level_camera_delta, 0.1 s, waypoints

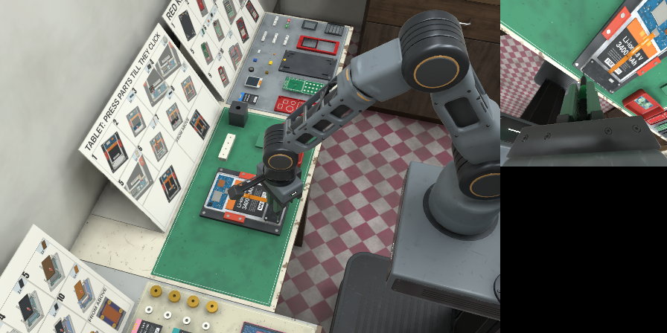R 50 1011 669, 0 100 0, -57 0 82, 13. Base. Camera 1121, -1 80 60, 100 1 0

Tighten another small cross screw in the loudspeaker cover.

R500502502500610500494 B500500500
